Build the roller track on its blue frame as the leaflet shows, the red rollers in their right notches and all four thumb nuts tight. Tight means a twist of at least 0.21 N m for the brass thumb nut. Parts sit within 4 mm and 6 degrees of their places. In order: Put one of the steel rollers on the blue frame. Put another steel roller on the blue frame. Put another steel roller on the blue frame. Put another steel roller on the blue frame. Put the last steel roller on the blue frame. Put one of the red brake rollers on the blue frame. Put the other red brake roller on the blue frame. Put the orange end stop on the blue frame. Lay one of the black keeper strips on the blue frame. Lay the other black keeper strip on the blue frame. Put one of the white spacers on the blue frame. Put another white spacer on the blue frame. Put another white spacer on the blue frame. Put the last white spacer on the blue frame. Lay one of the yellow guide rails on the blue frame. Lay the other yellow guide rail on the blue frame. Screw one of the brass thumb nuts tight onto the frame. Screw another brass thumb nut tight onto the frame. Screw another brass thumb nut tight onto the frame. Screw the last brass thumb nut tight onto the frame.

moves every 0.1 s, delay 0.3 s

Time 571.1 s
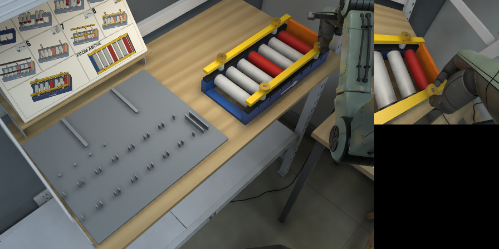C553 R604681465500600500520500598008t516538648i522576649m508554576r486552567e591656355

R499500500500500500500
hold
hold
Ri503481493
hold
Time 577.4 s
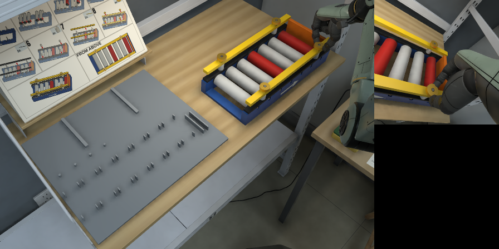C553 R604682466500600500463500593009t515537648i521575650m508554575r486551567e597653362

Rt506526491i505472489
hold
hold
R497499499500500500500
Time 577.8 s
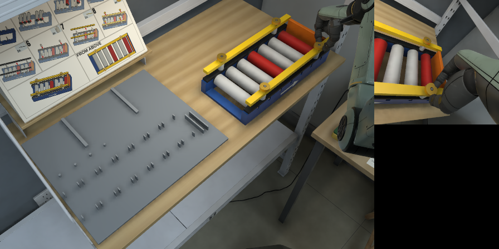C553 R605682466500600501475499597006t517539647i521574649m508554575r486551567e596654359

R498499498
Rt509522492i505474489
hold
Rt507515495i504480493
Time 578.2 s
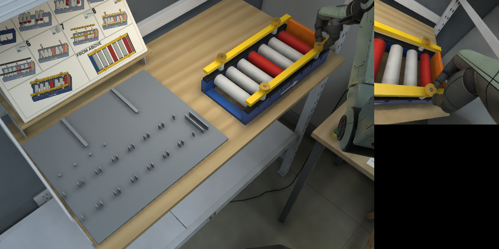C553 R605682466500600501476499597000t513545646i522570649m508554575r486551567e596654360

Rt502505498i501493498
Rt500499500i500501500
R495500497
Rt501499500i500499499
Rt502499500i500499499
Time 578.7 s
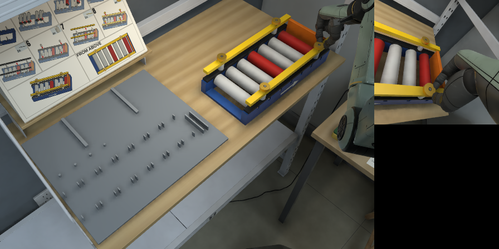C553 R606681466500600501476499597000t512545646i522571650m508554575r486551567e596654360

Rt502497500i500500499
Rt505491501i500505499m500498503r500499504
Rt508485502i499510500m500499505r500499506
Rt509485502i498511500m500499509r500499506
Rt507490502i499505501m500499509r500499506
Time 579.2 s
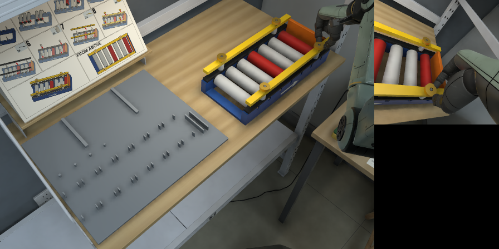C553 R605681466500600501476499597003t511542646i521574649m508554575r486551567e596654359

Rt501498501i500500501m500500507r500499506
Rt499502501m500500503r500499505
Rt498503500m500501503r500499503
R499500500500497500500t499502500
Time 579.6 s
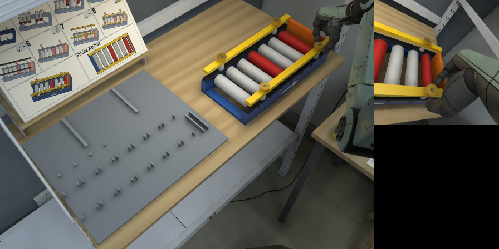C553 R604681466500600501475499597024t521526648i520586649m508552585r486550574e596654359

R496500499499484500500
R494500498499470500500
R497500499499463501500
R499500500499462501500
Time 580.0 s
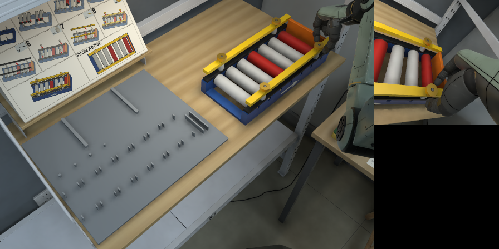C553 R604681466500600501474499596021t519528649i520584650m508552589r486548580e596654360

R501499500500462501500
R499499500500462500500
R499499500500462500500
R500499500499465501500
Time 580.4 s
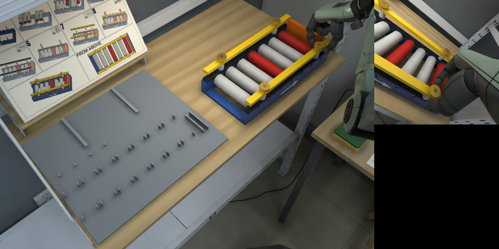C553 R603682465500600500430500571021t519528649i520584650m508553589r486548580e601649369

R500499501499479501500
R500499501500493500500
R500500499500499500500
hold
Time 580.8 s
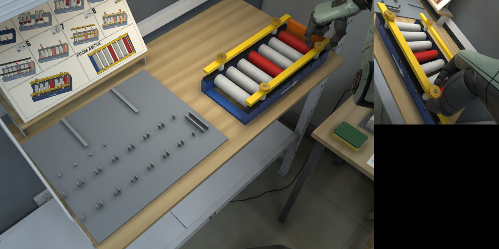C553 R602682465500600500403500523021t519528649i520584650m508553589r486548580e606640383

Rt500501500i500498500
Rt500505500i500494500
hold
Rt500505500i501494500
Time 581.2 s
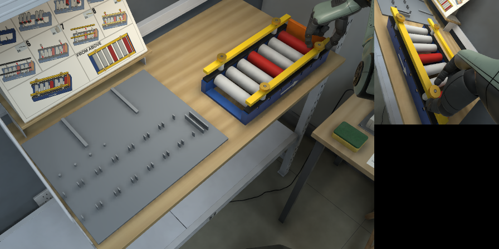C553 R602681465500600500401500516021t519528649i520584650m508553589r486548580e607639385

Rt500504500i501494500
Rt500504499i501494499
R501500500t501515496i502484495m500500497r500500497
R501500500t503526491i505474490m500499496r500500496
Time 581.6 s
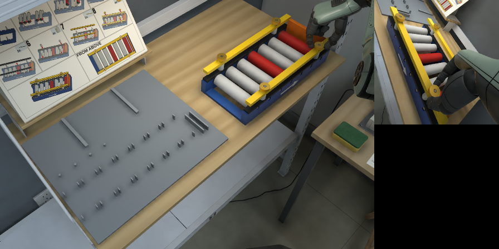C553 R603682465500600500401500517014t519533649i520579650m508553589r486548580e607639385

R501499500500501500500t503529490i505471488
R501499499500507500500t503529490i505470488m500500496r500500497
R500499499500513500500t502529490i505470488m500500496r500500497
R500499499500516500500m500500496r500500497
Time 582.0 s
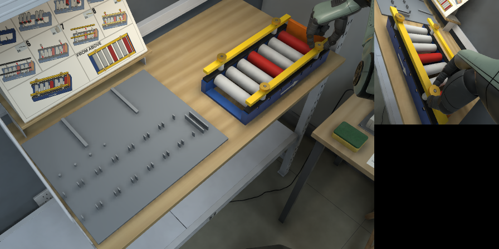C553 R603682465500600500401500517010t520535648i522576650m508552586r486548576e607639385

R501499500500516500500m500500496r500501497
R501499500500514499500t506529490m500500496r500501497
R501499500500513499500
R501499500501513500500t509529490m500501497r500501497
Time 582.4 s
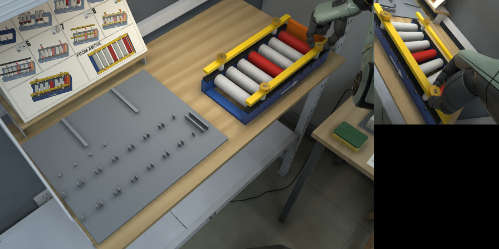C553 R602682465499600499407500536010t516535648i521576650m508552582r487548573e606642381

R501499500501513500500
R501499500500513500500t511529490m500501498r500501498
R501499500500513500500
R501499500500512499500t514529490i504472489r500501499
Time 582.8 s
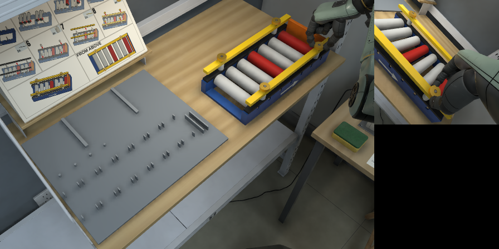C553 R602682465500600500416500554009t514536648i522575650m509553577r486550569e604646375

R502499500500511499500
R501499500500511500500
R501500499500510500500t516529490i501471488
R500499499500507499500
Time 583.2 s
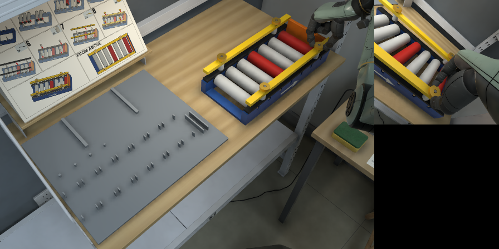C553 R602682465500600499427500568009t513536648i525575650m509554576r486551568e602648371

Rt516528490i495471487
R497499497500500500500t516528489i489470485
hold
Rt519529489i495470486
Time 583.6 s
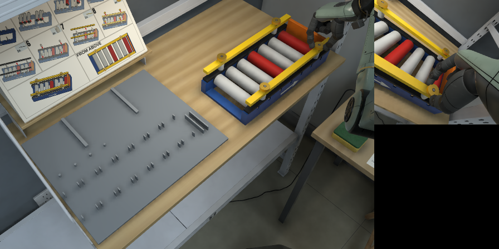C553 R604682466500600500436500577005t516538648i540571649m509554576r486551567e601650368

R502500501500501499500t521532488i502474489
R503500501500506500500i503475490
R502500500500511500500
R499500497500512500500
